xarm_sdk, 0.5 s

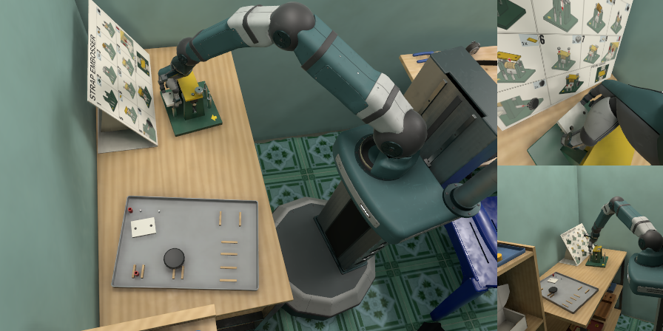R 483 -513 97, 11 28 -95, 28 -93 -24, 46, tips 15 5 124, 15 87 125, 6 45 63. Base. Camera 614 303 1083, -25 -43 -87, -93 37 8
arm.set_servo_cartesian([483.2, -512.7, 96.8, -165.9, -10.4, 14.1])
arm.set_gripper_position(403)
arm.move_thumb(15.0, 5.4, 124.3)
arm.move_index(14.8, 87.1, 125.2)
arm.move_middle(6.2, 44.7, 62.8)
base.move(0.0, 0.0, 0.0)

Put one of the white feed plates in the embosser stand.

arm.set_servo_cartesian([483.5, -520.0, 86.5, -166.2, -10.5, 13.7])
arm.set_gripper_position(265)
arm.move_thumb(15.8, 14.4, 124.3)
arm.move_index(15.2, 77.3, 125.2)
arm.move_middle(6.2, 44.7, 63.4)
